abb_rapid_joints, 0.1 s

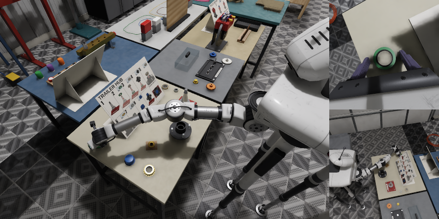R joints -30 90 -109 36 -104 69 74, 831 512 18, 50 -1 -87, -1 -100 0, 84. Torso joints 598. Base. Camera 192 643 944, 44 -47 -77, -73 -68 0
MoveAbsJ [-29.7,90.3,-108.6,36.3,-103.7,68.6,73.5], vmax, fine, tool0;
g_MoveTo 84.0;
Set_torso [598.1];
Set_base [0.0,0.0,0.0];

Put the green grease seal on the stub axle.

MoveAbsJ [-30.0,89.9,-108.6,35.4,-103.8,68.1,73.2], vmax, fine, tool0;
Set_base [0.0,-0.1,0.0];
